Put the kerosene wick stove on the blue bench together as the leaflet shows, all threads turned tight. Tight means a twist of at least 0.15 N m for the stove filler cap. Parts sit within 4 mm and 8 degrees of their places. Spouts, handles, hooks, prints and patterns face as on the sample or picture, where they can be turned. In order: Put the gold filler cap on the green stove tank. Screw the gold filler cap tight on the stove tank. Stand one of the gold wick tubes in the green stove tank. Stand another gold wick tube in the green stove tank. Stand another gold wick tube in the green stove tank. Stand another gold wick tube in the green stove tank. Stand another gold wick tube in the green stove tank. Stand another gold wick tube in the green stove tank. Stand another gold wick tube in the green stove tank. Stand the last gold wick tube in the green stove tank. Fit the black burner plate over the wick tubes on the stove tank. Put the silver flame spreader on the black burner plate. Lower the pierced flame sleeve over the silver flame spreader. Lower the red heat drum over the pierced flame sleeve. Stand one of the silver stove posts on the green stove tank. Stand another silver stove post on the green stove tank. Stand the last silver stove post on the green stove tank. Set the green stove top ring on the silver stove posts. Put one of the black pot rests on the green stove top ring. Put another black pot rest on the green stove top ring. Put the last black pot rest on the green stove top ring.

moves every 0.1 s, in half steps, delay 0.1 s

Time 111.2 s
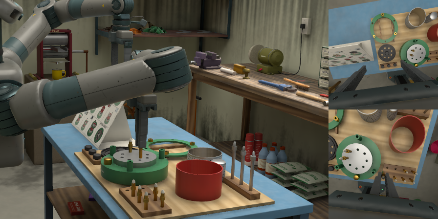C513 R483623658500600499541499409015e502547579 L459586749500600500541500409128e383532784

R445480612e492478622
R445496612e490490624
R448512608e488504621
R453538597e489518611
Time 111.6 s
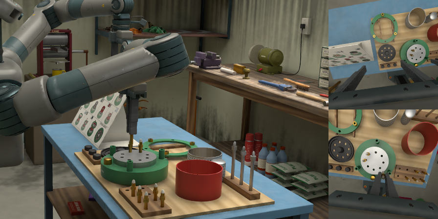C513 R474620677500600499541499409015e500544600 L459586749500600500541500409128e383532784

R460558580
R473566553
R485560527
R494538509
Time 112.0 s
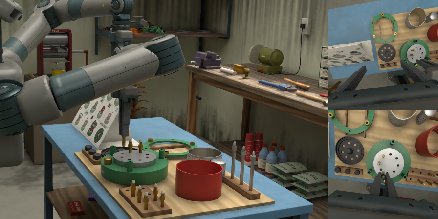C513 R468630691500600499541499409015e499549614 L459586749500600500541500409128e383532784

hold
R499504498
hold
hold
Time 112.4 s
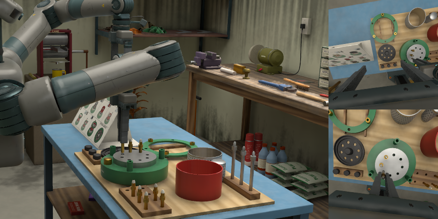C513 R467634691500600500541500409015e500551615 L459586749500600500541500409128e383532784

hold
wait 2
R500498494
hold
hold
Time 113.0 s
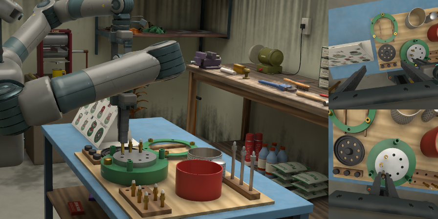C513 R467634691500600500541500409015e500551614 L459586749500600500541500409128e383532784

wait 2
R501500498
R500504500
R500508500
R498510499
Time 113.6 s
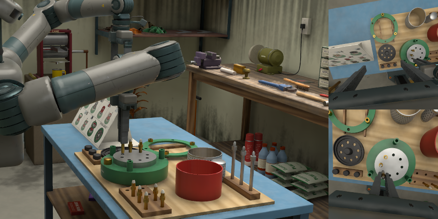C513 R468634691500600499541500409015e500552614 L459586749500600500541500409128e383532784

R499510498
R499510498
R499510496
R499510498
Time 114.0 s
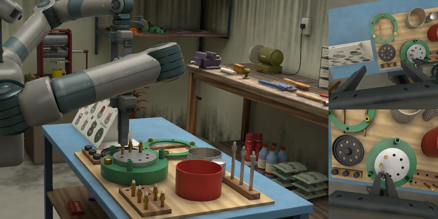C513 R467636691500600500542500409015e500553615 L459586749500600500541500409128e383532784

R499510498
R499512498
R499512498
R499510498
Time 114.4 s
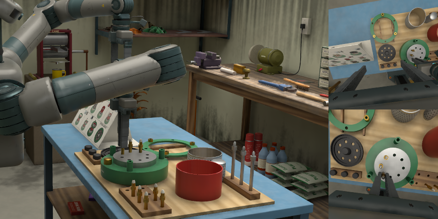C513 R467638691500600499541500409015e501554615 L459586749500600500541500409128e383532784

R501508498
hold
hold
hold
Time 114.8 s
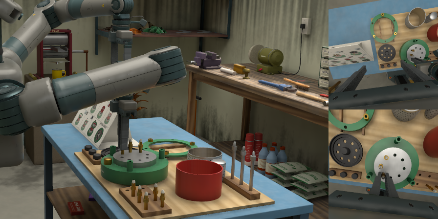C513 R467639691500600500542500409015e501555615 L459586749500600500541500409128e383532784

R499500496502500501510
R499500496502500501509
R499498498
R499492498
R499472498
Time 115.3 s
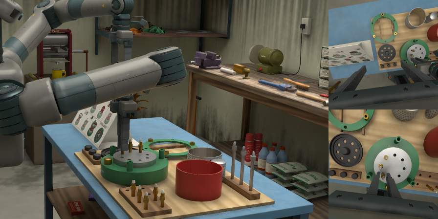C513 R467639691499600500542501409024e501555615 L459586749500600500541500409128e383532784

R499450496e491468494
R503422490
R503404480
R508408455
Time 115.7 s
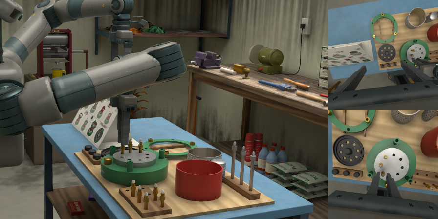C513 R468631691500600500541501409024e500548612 L459586749500600500541500409128e383532784

R513428429
R520462402
R522490388500500500506e512496392
R524516380
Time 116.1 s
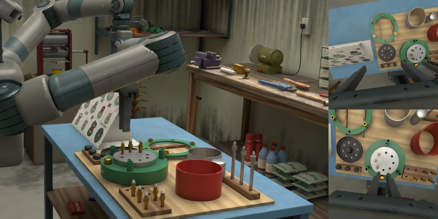C513 R470620679500600501542501409024e501544597 L459586749500600500541500409128e383532784

R523532382
R523544384
R522550386
R524556388498502499500e502544391
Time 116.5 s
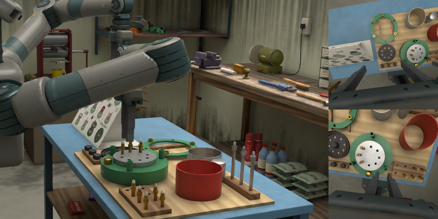C513 R474625659500600501542501409030e503550576 L459586749500600500541500409128e383532784

R523558392e496542391
R520562396
R518560401
R516552417
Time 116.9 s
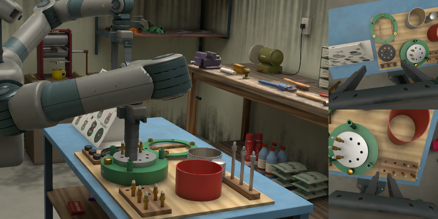C513 R478636641500600501541501409030e502557558 L459586749500600500541500409128e383532784

R511540437
R506524462
hold
hold
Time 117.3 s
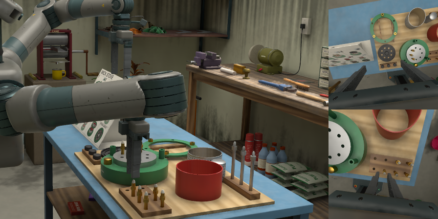C513 R480642631500600501541501409030e500562549 L459586749500600500541500409128e383532784

hold
hold
hold
hold
hold
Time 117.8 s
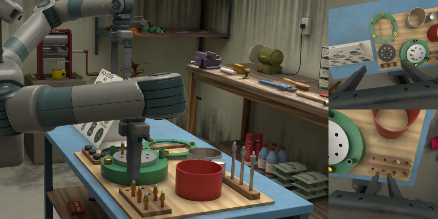C513 R481643630500600500541500409030e500562549 L459586749500600500541500409128e383532784

R498500501
hold
hold
R498498499
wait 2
R501518498
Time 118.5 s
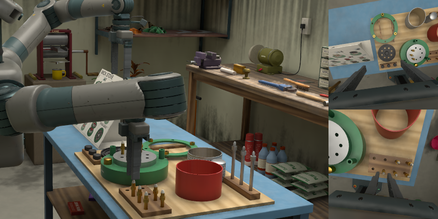C513 R480643631500600500541500409030e500562549 L459586749500600500541500409128e383532784

R501538498
R501550498e508530508
R501548498500498500500e508526510
R498532499e505514503
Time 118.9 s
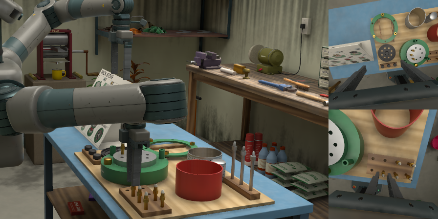C513 R481650631500600500541500409030e501566550 L459586749500600500541500409128e383532784

R498518499500500500479
hold
R498498499
hold
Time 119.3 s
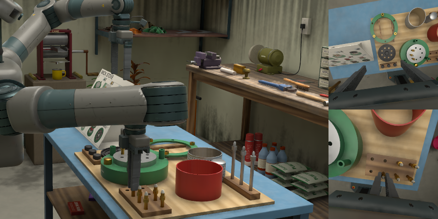C513 R481652631500600500541500409015e502567550 L459586749500600500541500409128e383532784

R498496499
hold
R498490499
R498474499
R498450501
R500422515500504500500
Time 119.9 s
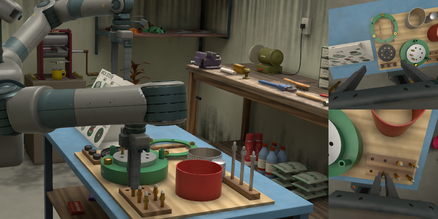C513 R481650631500600500541500409015e501565550 L459586749500600500541500409128e383532784

R504404532500508500500
R505400559500514500500e502434554
R508406579500518500500e504434578
R510420596500522500500e507440597
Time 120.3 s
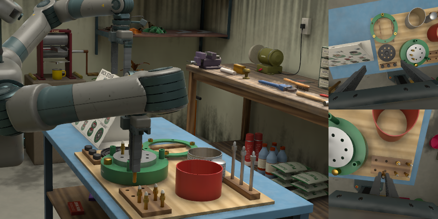C513 R482634637500600500536500407015e501555557 L459586749500600500541500409128e383532784

R513432607500526500500e508450603
R513444613501528498500e506456609
R514456618501530498500e505468615
R514468620502530499500e500476616
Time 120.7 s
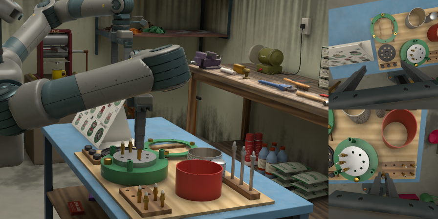C513 R484623655500600499521499402015e502547575 L459586749500600500541500409128e383532784

R515480624502530499500e498484617
R515494624502530499500e495494619
R513510621502530499500e495506619
R512536609502528499500e496522609
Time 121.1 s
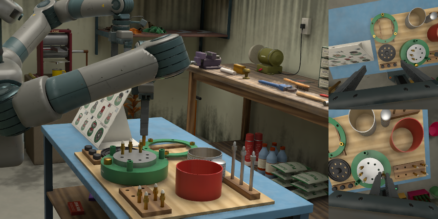C513 R487620676500600499504499400015e501545596 L459586749500600500541500409128e383532784

R511558590502522499500e498534593
R509568558501514498500
R504562530502508499500
R502542509
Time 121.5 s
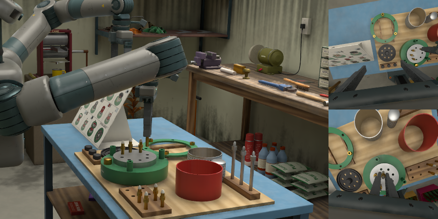C513 R489629691500600499491499400015e501550609 L459586749500600500541500409128e383532784

hold
R499506498500500500500
R499500498
R499498498
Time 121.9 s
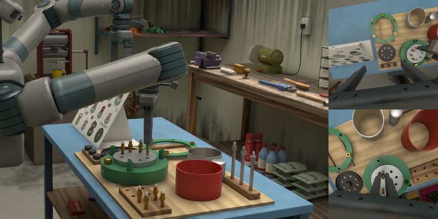C513 R489633692500600500490500400015e501552609 L459586749500600500541500409128e383532784

hold
hold
hold
R500498494
hold
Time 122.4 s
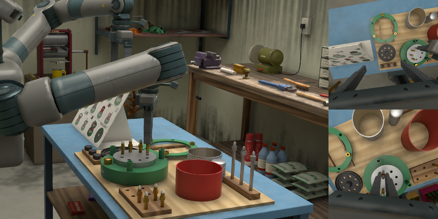C513 R489633692500600500490500400015e501551609 L459586749500600500541500409128e383532784

hold
hold
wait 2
R501502498
R501508498
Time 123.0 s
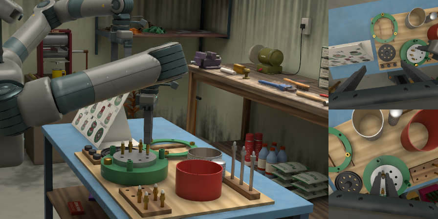C513 R489633692500600500490500400015e501552609 L459586749500600500541500409128e383532784

R499510498
R499512498
R499510498
R499512498
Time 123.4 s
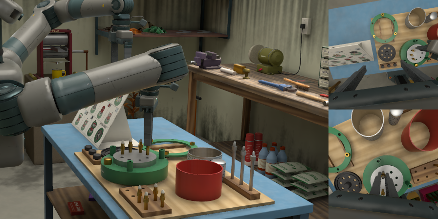C513 R489636692500600500490500400015e502553609 L459586749500600500541500409128e383532784

R499512498
R499512498
R499510498
R499510498
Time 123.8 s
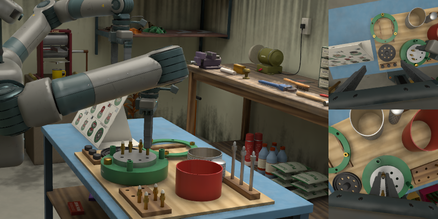C513 R489638692500600500490500400015e502554609 L459586749500600500541500409128e383532784

R499510498
R499508498
hold
hold
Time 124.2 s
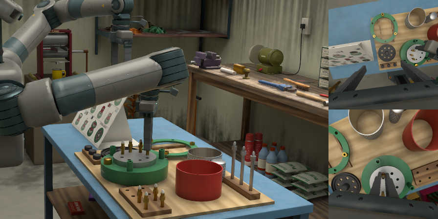C513 R489639692500600500490500400015e502555610 L459586749500600500541500409128e383532784

R501500496502500501510
R501498496502500501509
hold
R499490498500500500500
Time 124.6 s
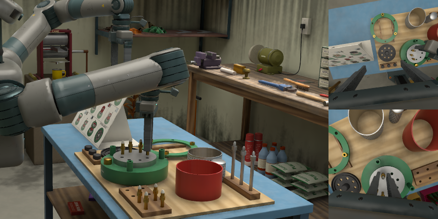C513 R489639692500600500490500400024e503555609 L459586749500600500541500409128e383532784

R497472497
R499446498
R501418488500498500500e490456485
R501400473500494500500
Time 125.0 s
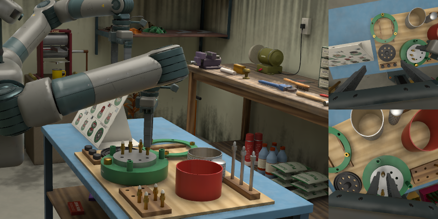C513 R489632691500600500491500400024e502551608 L459586749500600500541500409128e383532784

R505408443500488500500
R509432413500482500500
R513466390500476500500
R515496376500474500506e511508381
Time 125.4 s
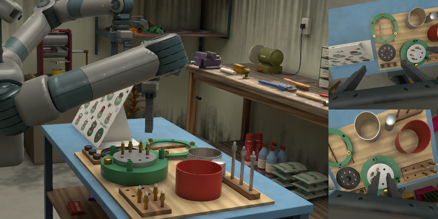C513 R491620680500600501500501400024e501545595 L459586749500600500541500409128e383532784

R514520371500472500500e510522378
R514534371499472502500e507534382
R513544375498472501500e503540379
R514550377498474501500
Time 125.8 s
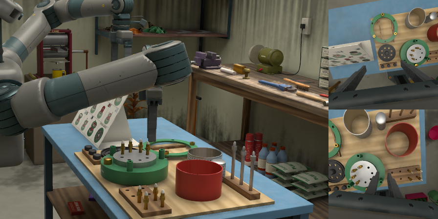C513 R493624658500600501516501401030e503550573 L459586749500600500541500409128e383532784

R514554379498474499500
R513556381498474499500
R512560385500474500500
R510560391500476500500e476550396
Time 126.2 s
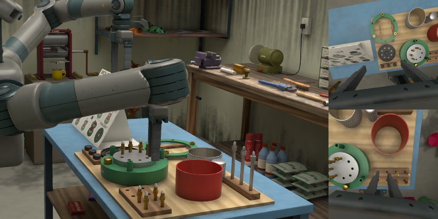C513 R496634638500600501531501405030e501558553 L459586749500600500541500409128e383532784

R508554409500480500500
R506540429498486499500
R503524457498492499500
hold
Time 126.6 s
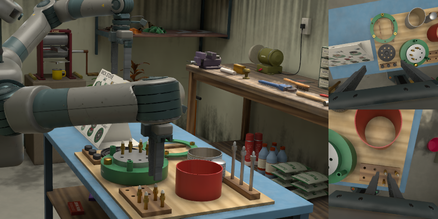C513 R497642625500600501541501409030e497565540 L459586749500600500541500409128e383532784

hold
hold
hold
hold
hold
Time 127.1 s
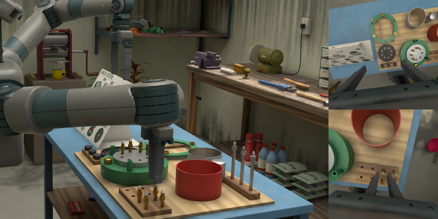C513 R497642624500600500541500409030e497565540 L459586749500600500541500409128e383532784

R499498502
hold
R497500503
R498500501
hold
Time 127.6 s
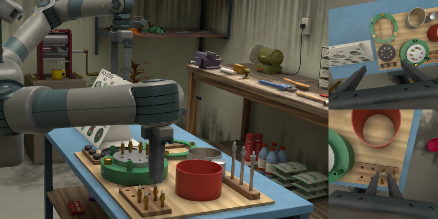C513 R497643625500600500541500409030e497565540 L459586749500600500541500409128e383532784

hold
R501518498
R501538496
R501550496
R501548498
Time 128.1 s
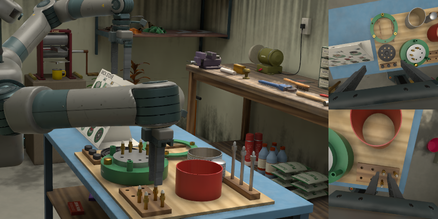C513 R498646624500600500541500409030e497568540 L459586749500600500541500409128e383532784

R498532499
R498518499500498500478
hold
R498498499
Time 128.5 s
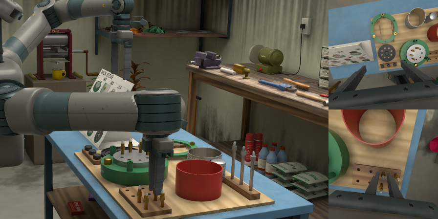C513 R498652624499600500541500409016e498570540 L459586749500600500541500409128e383532784

hold
R498496499
R498494499
R498490499
R498472499e498480501
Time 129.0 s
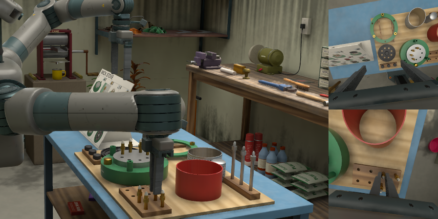C513 R498652624500600500542500409015e498570540 L459586749500600500541500409128e383532784

R497448503
R489420518500496500500
R480402536500492500500
R466400557500486500500
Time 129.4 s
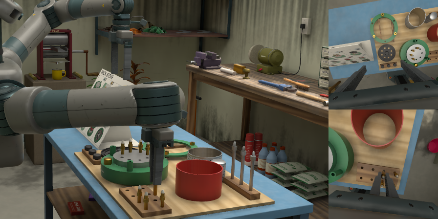C513 R497640627500600500543501410015e497564542 L459586749500600500541500409128e383532784

R457406576500480500500e516438581
R449420590500476500500e519440600
R447434600500474500500e518444610
R443446607500472500500e518454621
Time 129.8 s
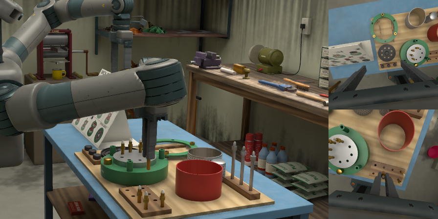C513 R489626641500600500554500416015e500553557 L459586749500600500541500409128e383532784

R440458610500472500500e514462626
R437468612500470500500e511470629
R437480614502470501500e507480630
R439494614502470501500e502488631
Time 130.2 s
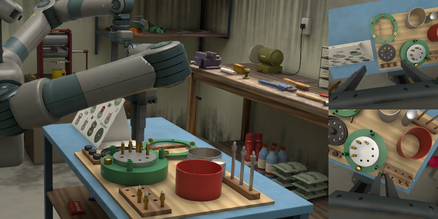C513 R479620660500600499568499427015e502547579 L459586749500600500541500409128e383532784

R439512612502470501500e500504631
R444536601502474501500e498518624
R452556587502478501500e500534608
R466566557502484501500e503538575
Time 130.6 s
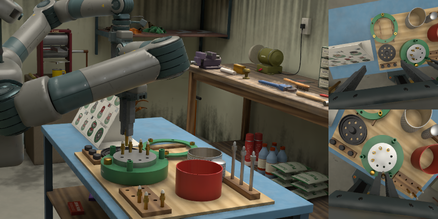C513 R470625678500600499579500438015e502548600 L459586749500600500541500409128e383532784

R481562532
R491540510
R496520499
R499504498
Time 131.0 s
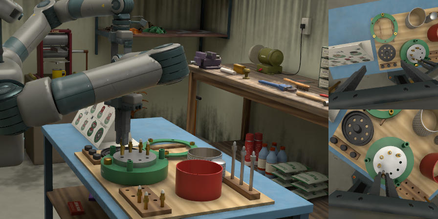C513 R468633682500600500581500442015e502552606 L459586749500600500541500409128e383532784

hold
hold
hold
R501502498
R501506498
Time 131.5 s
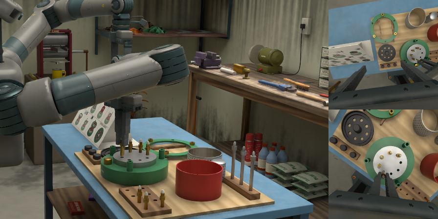C513 R467633683500600500581500442015e502553606 L459586749500600500541500409128e383532784

R501510498
R499510498
R499510498
R499510498
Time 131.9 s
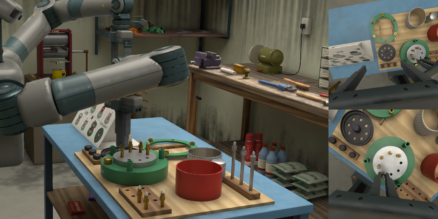C513 R468635682500600500581500442015e503554607 L459586749500600500541500409128e383532784

R498514499
R498512499
R498510499
R498510499
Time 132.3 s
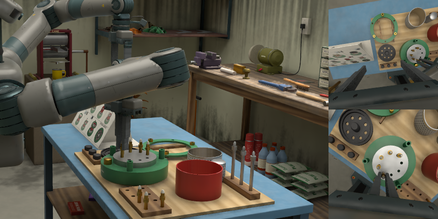C513 R468637682500600500581500442015e503555607 L459586749500600500541500409128e383532784

R498510499
R498512499
hold
hold
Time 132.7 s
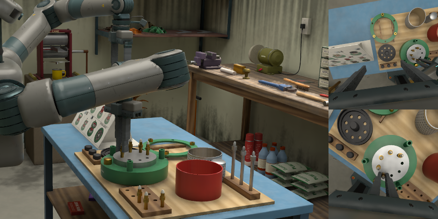C513 R468639682500600500581500442015e503556607 L459586749500600500541500409128e383532784

hold
R498500499500500500510
R498500499500500500508
R501498498
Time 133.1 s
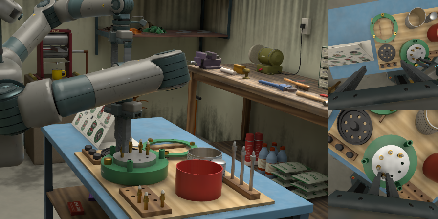C513 R468640683500600500581500442023e503557608 L459586749500600500541500409128e383532784

R499492498
R499472496
R499448496
R503418488e489452478
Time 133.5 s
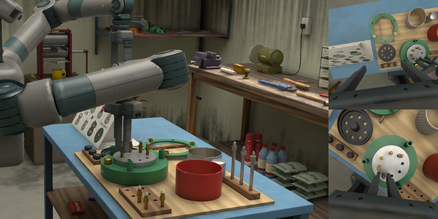C513 R468637683500600500581500442023e503555607 L459586749500600500541500409128e383532784

R504402476
R511408449
R519430420
R528464396
